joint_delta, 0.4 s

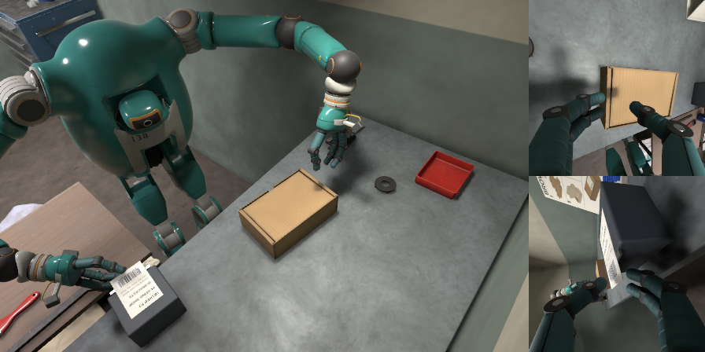R joints 6 66 -6 108 -58 34 -65, 468 -280 927, 59 74 -33, -21 -25 -95, 26, tips 0 -22 145, 12 21 147, -12 20 146. L joints 80 61 -54 71 -79 81 -64, 595 254 993, 13 -38 -92, -2 -93 38, 34, tips 0 26 146, 12 -24 146, -12 -25 147. Torso joints 473. Base. Camera 1013 -211 1614, -57 38 -72, 64 76 -10

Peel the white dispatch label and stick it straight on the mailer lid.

R525505475500487488523491t500504500i500495500m500496500 L500500500500500500500501t500500500i500500500m500500500 B500500500
